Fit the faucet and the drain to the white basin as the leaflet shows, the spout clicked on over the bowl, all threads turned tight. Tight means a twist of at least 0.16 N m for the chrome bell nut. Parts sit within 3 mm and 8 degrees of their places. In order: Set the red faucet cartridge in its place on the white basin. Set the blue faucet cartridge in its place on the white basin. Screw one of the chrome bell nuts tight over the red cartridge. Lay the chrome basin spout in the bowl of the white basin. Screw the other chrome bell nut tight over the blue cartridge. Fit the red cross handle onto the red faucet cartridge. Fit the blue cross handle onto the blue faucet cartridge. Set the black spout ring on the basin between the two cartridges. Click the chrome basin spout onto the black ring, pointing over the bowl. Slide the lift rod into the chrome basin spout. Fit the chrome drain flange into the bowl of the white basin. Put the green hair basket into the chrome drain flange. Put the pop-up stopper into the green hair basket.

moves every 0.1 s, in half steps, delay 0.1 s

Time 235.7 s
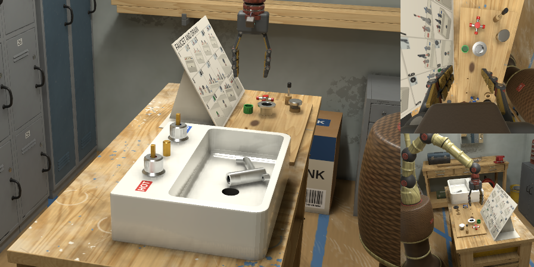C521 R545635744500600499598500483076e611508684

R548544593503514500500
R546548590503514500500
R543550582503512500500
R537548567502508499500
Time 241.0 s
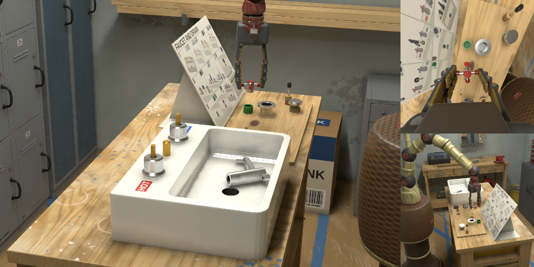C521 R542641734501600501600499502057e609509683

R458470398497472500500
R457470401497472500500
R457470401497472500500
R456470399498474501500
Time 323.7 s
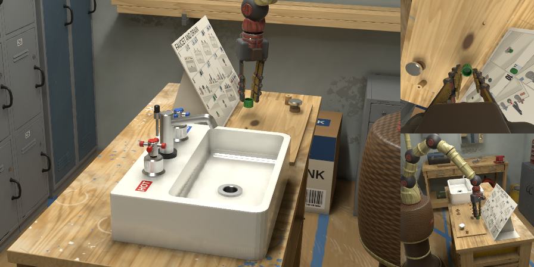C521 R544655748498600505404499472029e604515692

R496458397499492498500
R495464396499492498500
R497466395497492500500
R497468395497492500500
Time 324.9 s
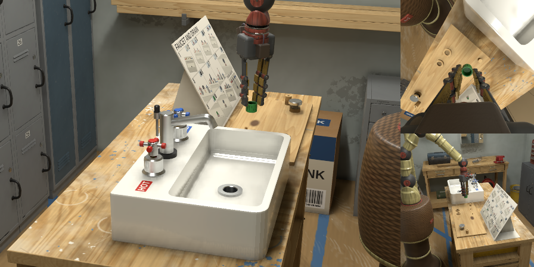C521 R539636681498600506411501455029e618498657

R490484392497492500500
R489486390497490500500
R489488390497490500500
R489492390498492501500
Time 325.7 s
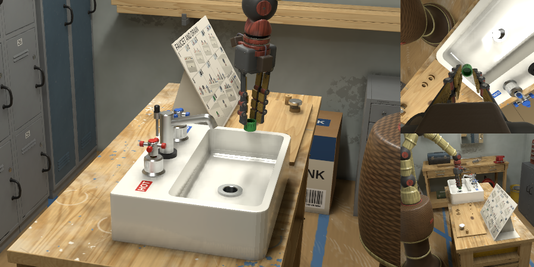C521 R534632636497600505417500445029e618497642

R478516393498490501500
R476524397498490501500
R473538406498492501500
R469550421497494500500
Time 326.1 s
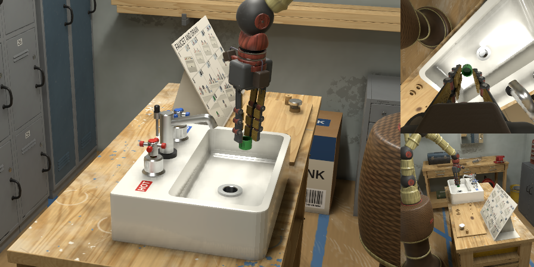C521 R529636613497600505420501440029e611501633

R469558446497496500500
R474556470
R482542488498498504500
R492526499
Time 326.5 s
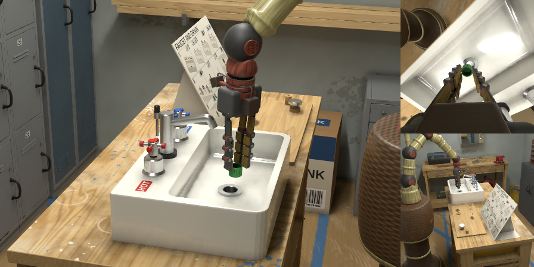C521 R523648601498600504422501437029e599509626

R498510501
R501504502500500500500
hold
hold
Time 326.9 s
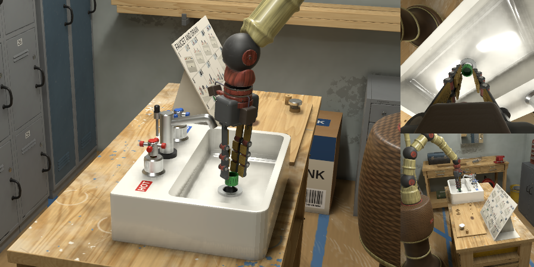C521 R522651601497600504422500437029e597511625

hold
R503500500
R502504499
R500508500
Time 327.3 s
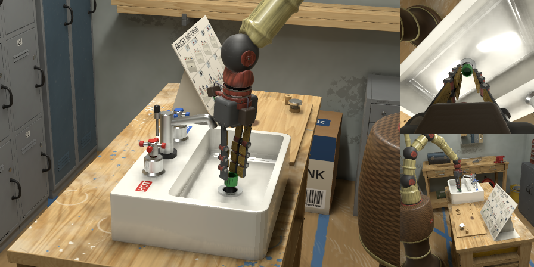C521 R521652601497600504422500437029e597511625

R500508500
R501508502
R503508500
R503508500
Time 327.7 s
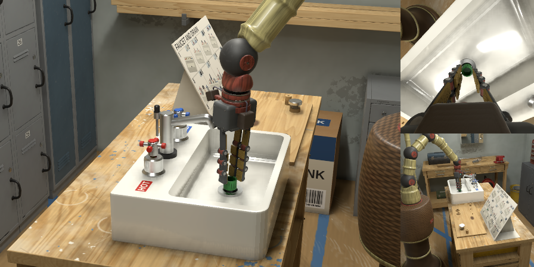C521 R521654600497600504422500437029e595512625

R504508499
R503508500
R503508500
R503508500
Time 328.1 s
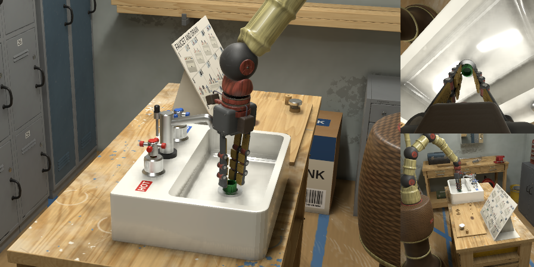C521 R521657600497600504422500437029e594514624

R503508500
R503506500
R503502500
hold
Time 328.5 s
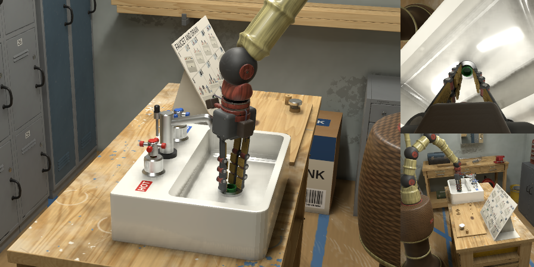C521 R521659600497600504422500437029e593515624

hold
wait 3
R504496502
hold
hold
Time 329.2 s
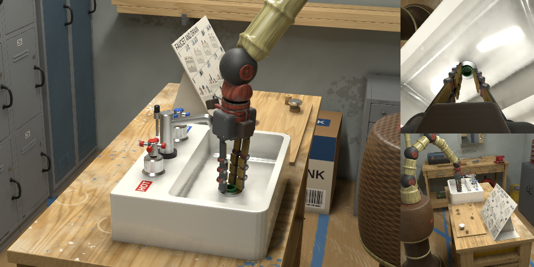C521 R521659601497600504422500437029e593515624

hold
R504496499500500500512
hold
hold
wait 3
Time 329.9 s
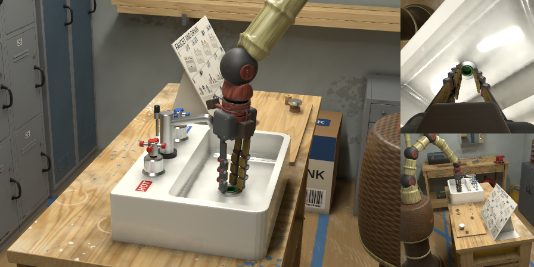C521 R521659601497600504422500437035e593515624

hold
hold
R503492500
R507478500
R517458507
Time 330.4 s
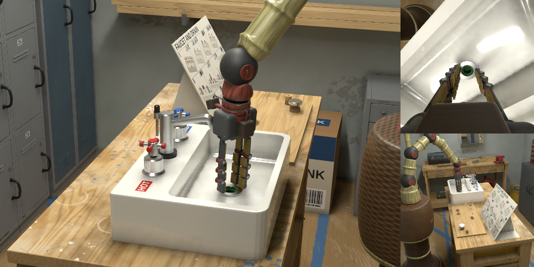C521 R521659601497600504422500437042e593515624

R530440525500502500500
R539434548500504500500
R544440569500508500500
R545452585500510500519
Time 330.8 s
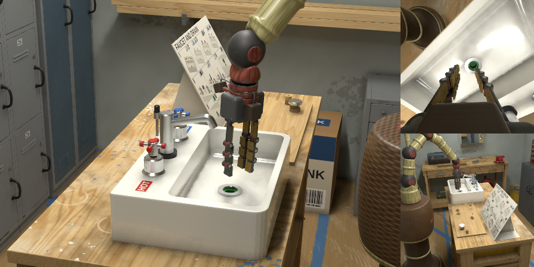C521 R526649606497600504422500438042e602507628

R546462593502510499500
R543470597502510499500
R542476598502512499500
R543480599502512499500
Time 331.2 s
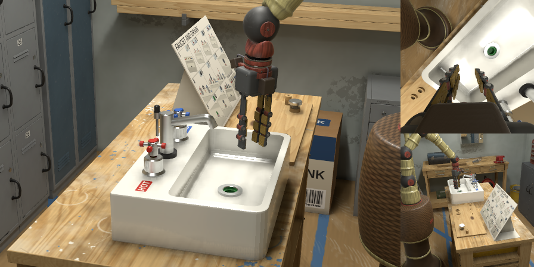C521 R535641625497600504417499444042e614500638

R543484599502512499500
R542486602502512499500
R541488603502512499500
R541490603502512499500
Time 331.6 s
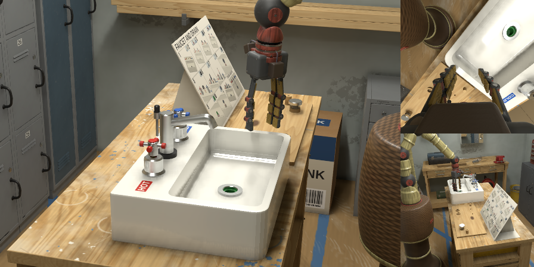C521 R543637646497600503413499451061e623496646

R541492603502510499500
R541496603503510498500
R539496604504512499500
R539498604503512500500
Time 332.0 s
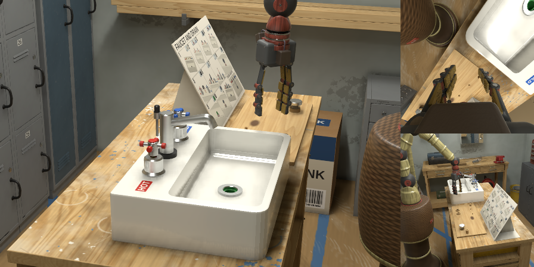C521 R551636667498600503409499458061e629495652

R539500604502512499500
R539502604502512499500
R538502606502512499500
R539504604504512499500
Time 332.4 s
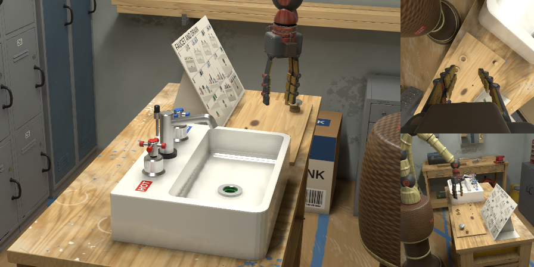C521 R559636689498600503406499466061e631495657

R539506604504512499500
R538508603502510499500
R536508604502510499500
R536512607503512500500
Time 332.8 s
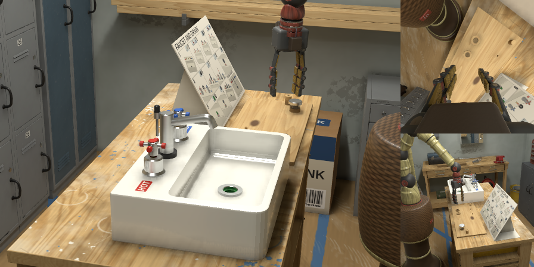C521 R567638711498600504404499473061e630496664

R538514606504512499500
R536518604503512498500
R535520602502512499500
R535524602502512499500
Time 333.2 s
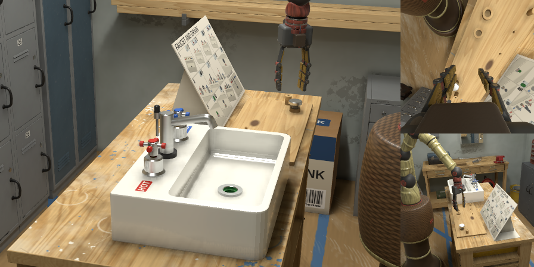C521 R574641732499600504402500481061e628499675

R535530598503510500500
R532536587503508500500
R527540569
R517538549
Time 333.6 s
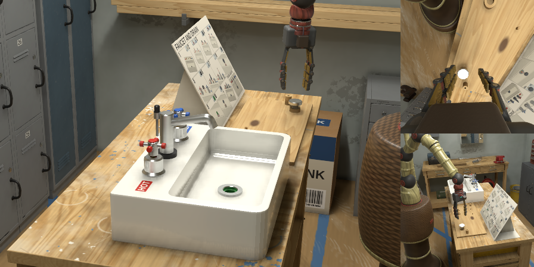C521 R581648753499600504401499488061e625505688

R508532526502502499500
R504520509
R501508502
R500500497503500500500
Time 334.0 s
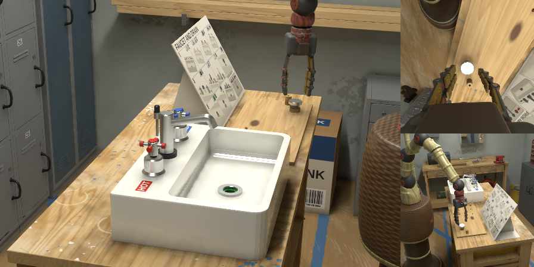C521 R583655760499600504401500490061e623509696

hold
hold
R500498500
hold
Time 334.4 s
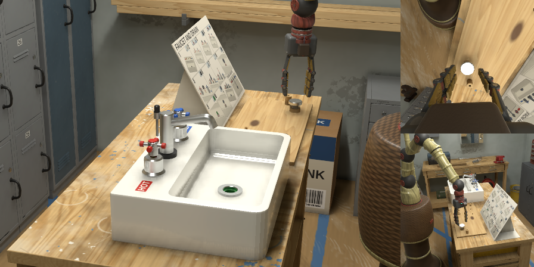C521 R583655759499600505401500490061e623509695

R500498500
R499498498
hold
hold
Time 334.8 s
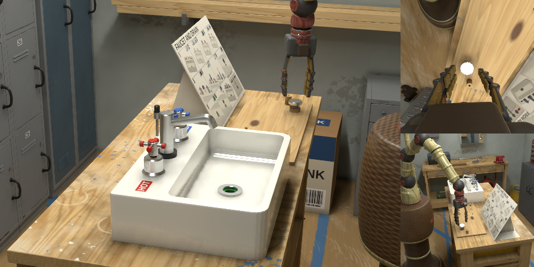C521 R583655760499600505401500490061e623509696

hold
R502510499
R503524498
R503528498
R502520496
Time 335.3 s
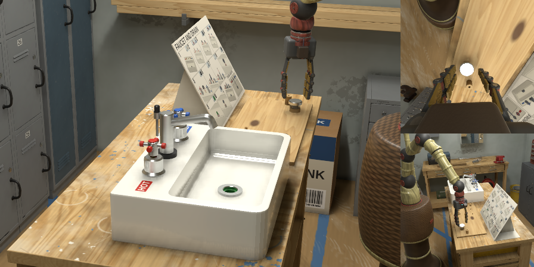C521 R583658760499600505401500490061e622511697

R500510497
hold
hold
R502496499500500500476
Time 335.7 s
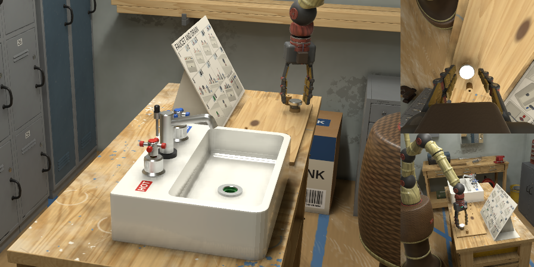C521 R583661759499600505401500490061e621512698

hold
hold
hold
hold
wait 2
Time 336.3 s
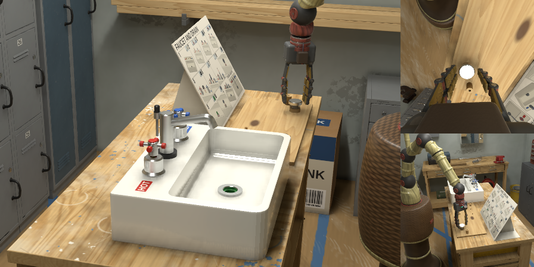C521 R583661760499600505401500490053e621512699

hold
hold
hold
hold
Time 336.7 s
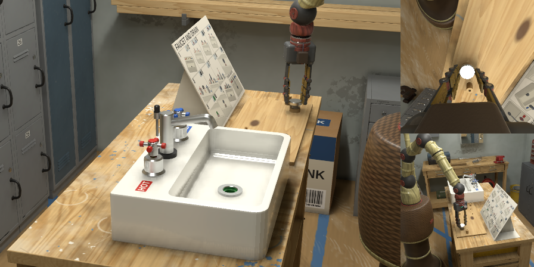C521 R583661760499600505401500490042e621512699

hold
hold
hold
R502496496
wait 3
R503480498
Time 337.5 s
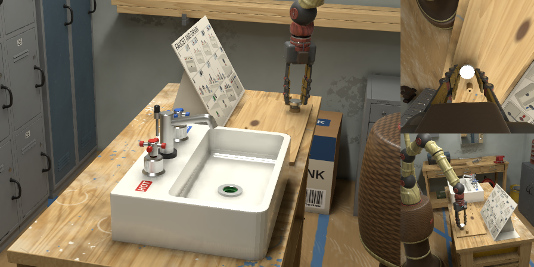C521 R583661759499600505401500490042e621512698

R501462494
R496450481
R490446461500498500500
R483446434500496500500
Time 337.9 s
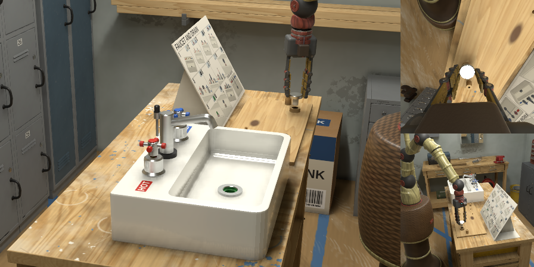C521 R582654757499600505401500490042e623509694

R474450411500494500500
R472456397499490498500
R471460396497488500500
R470464394498488501500
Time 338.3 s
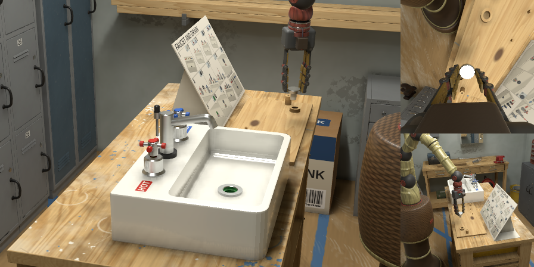C521 R577644738500600506401501484042e626501680

R470468394498490501500
R470470394497488500500
R468472395496488501500
R467474394497488502500
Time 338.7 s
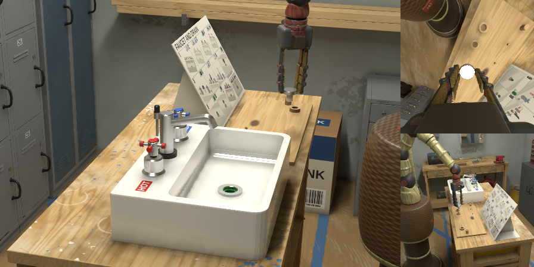C521 R570638716499600506403501476042e630496667

R468476393497488502500
R468476393497488500500
R467478394497488500500
R467482394497488500500
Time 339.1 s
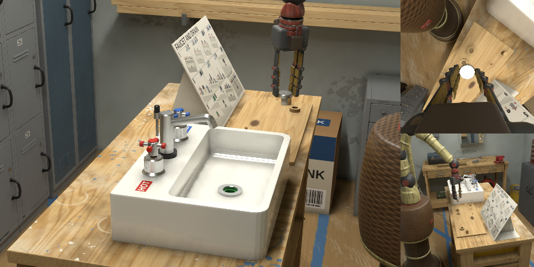C521 R563633694499600506405501468042e634494657

R467482394497488502500
R467484394497488502500
R466484392496490501500
R464488393497490500500
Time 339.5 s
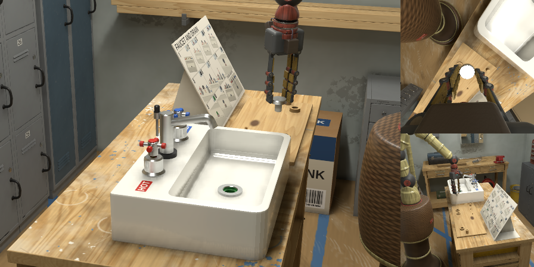C521 R556630671498600506408501460042e636493651

R463490392497488500500
R463492392497488502500
R461494393497488502500
R462498394496488501500
